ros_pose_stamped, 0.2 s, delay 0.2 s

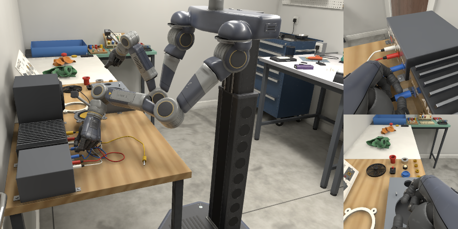R 396 -429 220, 54 -20 -82, -34 -94 0, 12, tips 18 28 107, 17 66 108, 6 44 74, -10 40 66, -21 39 60. L 629 47 34, 54 -12 -83, -5 -99 11, 1, tips 17 -34 106, 18 -56 108, 6 -44 64, -10 -42 57, -22 -41 52. Base. Camera 732 1141 613, -38 -84 -38, -91 40 3
right_pose: {position: {x: 0.3955, y: -0.4290, z: 0.2201}, orientation: {x: 0.939, y: -0.163, z: 0.298, w: 0.053}}
right_gripper: {position: 0.0122}
right_thumb: {thumb_x: 0.0177, thumb_y: 0.0278, thumb_z: 0.1067}
right_index: {index_x: 0.0173, index_y: 0.0660, index_z: 0.1078}
right_middle: {middle_x: 0.0063, middle_y: 0.0439, middle_z: 0.0739}
right_ring: {ring_x: -0.0097, ring_y: 0.0400, ring_z: 0.0659}
right_little: {little_x: -0.0215, little_y: 0.0387, little_z: 0.0599}
left_pose: {position: {x: 0.6287, y: 0.0469, z: 0.0343}, orientation: {x: 0.957, y: -0.010, z: 0.283, w: 0.058}}
left_gripper: {position: 0.0011}
left_thumb: {thumb_x: 0.0173, thumb_y: -0.0341, thumb_z: 0.1064}
left_index: {index_x: 0.0185, index_y: -0.0560, index_z: 0.1083}
left_middle: {middle_x: 0.0063, middle_y: -0.0443, middle_z: 0.0641}
left_ring: {ring_x: -0.0100, ring_y: -0.0425, ring_z: 0.0571}
left_little: {little_x: -0.0215, little_y: -0.0411, little_z: 0.0519}
base: {forward: 0.0000, left: 0.0000, turn_left: 0.000}

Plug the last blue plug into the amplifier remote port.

right_pose: {position: {x: 0.3953, y: -0.4288, z: 0.2203}, orientation: {x: 0.939, y: -0.163, z: 0.298, w: 0.053}}
right_gripper: {position: 0.0126}
right_thumb: {thumb_x: 0.0176, thumb_y: 0.0277, thumb_z: 0.1062}
right_index: {index_x: 0.0174, index_y: 0.0658, index_z: 0.1077}
right_middle: {middle_x: 0.0063, middle_y: 0.0440, middle_z: 0.0741}
right_ring: {ring_x: -0.0098, ring_y: 0.0399, ring_z: 0.0660}
right_little: {little_x: -0.0210, little_y: 0.0392, little_z: 0.0595}
left_pose: {position: {x: 0.6416, y: 0.0462, z: 0.0348}, orientation: {x: 0.957, y: -0.010, z: 0.283, w: 0.058}}
left_gripper: {position: 0.0000}
left_thumb: {thumb_x: 0.0210, thumb_y: -0.0556, thumb_z: 0.0924}
left_index: {index_x: 0.0232, index_y: -0.0360, index_z: 0.0934}
left_middle: {middle_x: 0.0063, middle_y: -0.0454, middle_z: 0.0631}
left_ring: {ring_x: -0.0100, ring_y: -0.0425, ring_z: 0.0561}
left_little: {little_x: -0.0215, little_y: -0.0421, little_z: 0.0519}
base: {forward: 0.0001, left: 0.0000, turn_left: 0.000}
